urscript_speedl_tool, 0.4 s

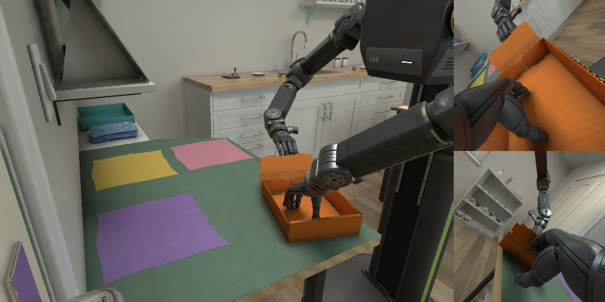R 200 378 841, 7 85 -53, 10 -53 -84, 46, tips 13 9 104, 17 69 105, 3 68 105, -10 70 102, -23 71 92. L 194 421 622, 0 100 -1, 34 0 -94, 70, tips 13 2 104, 18 -80 105, 3 -81 105, -10 -81 102, -23 -80 90. Base. Camera 435, 0 37 93, 100 1 0

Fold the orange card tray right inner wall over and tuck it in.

speedl(in_tool([-0.011, 0.022, -0.001, 0.06, -0.01, 0.00]), a=5) # right
rq_move(107) # right
set_thumb([0.000, 0.000, 0.000]) # right
set_index([0.000, 0.000, 0.000]) # right
set_middle([0.000, 0.000, 0.000]) # right
set_ring([0.000, 0.000, 0.000]) # right
set_little([0.000, 0.000, 0.000]) # right
speedl(in_tool([0.000, 0.001, 0.000, 0.00, 0.00, 0.00]), a=5) # left
rq_move(18) # left
set_thumb([0.000, 0.000, 0.000]) # left
set_index([0.000, 0.000, 0.000]) # left
set_middle([0.000, 0.000, 0.000]) # left
set_ring([0.000, 0.000, 0.000]) # left
set_little([0.000, 0.000, 0.000]) # left
set_base([0.000, 0.000, 0.000])
